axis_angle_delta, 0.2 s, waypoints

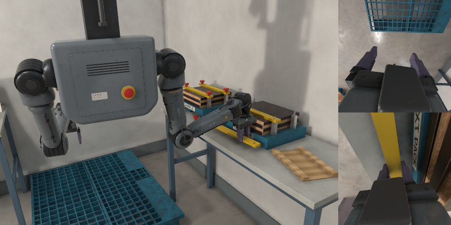R 127 -653 893, 1 -10 -100, 20 -98 10, 35. L 525 214 848, 0 0 -100, 0 -100 0, 94. Base. Camera -973 68 1501, 90 -27 -34, -30 -95 -5

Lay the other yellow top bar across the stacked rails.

right position: 0.0 -0.4 4.7; rotation: -0.98 -0.20 -0.06 8.5; gripper: 2.5
left position: 0.0 0.0 0.0
base: 0.0 0.0 0.0
